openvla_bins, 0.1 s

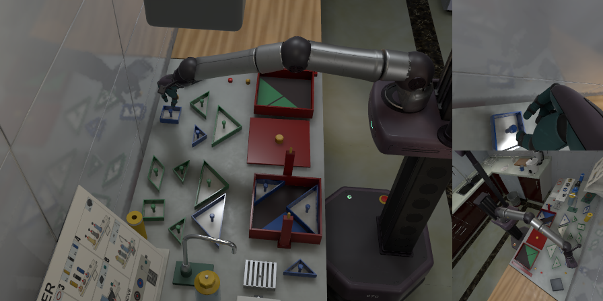R -201 -174 1832, 1 65 76, -71 -54 46, 11, tips 15 29 124, 15 65 126, 6 44 74, -10 40 66, -21 39 60. Base. Camera 1363, 0 -65 -76

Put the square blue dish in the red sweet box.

128 128 128 128 128 128 28 128 128 128 128 128 128 128 128 128 128 128 128 128 128 128 128 128 128
